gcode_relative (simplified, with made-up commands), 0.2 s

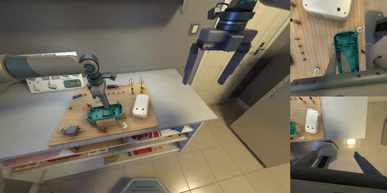R 452 -224 1193, 0 0 -100, 0 -100 0, 128. L 527 233 966, 0 0 -100, -98 -20 0, 16. Base. Camera 138 0 1406, 73 0 -69, 0 -100 0

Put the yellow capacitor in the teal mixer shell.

T2 G91 G1 X0.1 Y0.0 Z4.7 A0.0 B0.0 C0.0 S23.9
